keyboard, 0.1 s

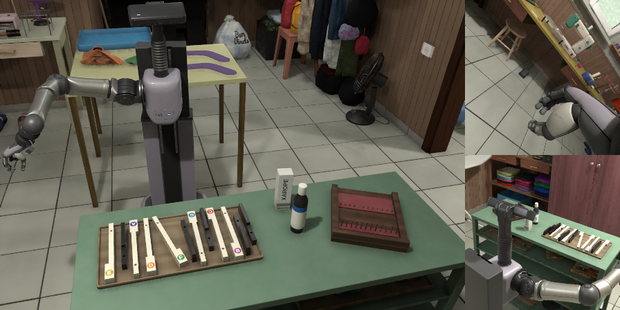R -792 894 1236, 0 100 0, -99 0 -13, 21, tips 13 23 104, 20 56 105, 5 56 105, -9 34 56. Base. Camera 945, 1 55 83, 100 -2 0

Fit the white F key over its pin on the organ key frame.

> d1 B 7 8 0.2
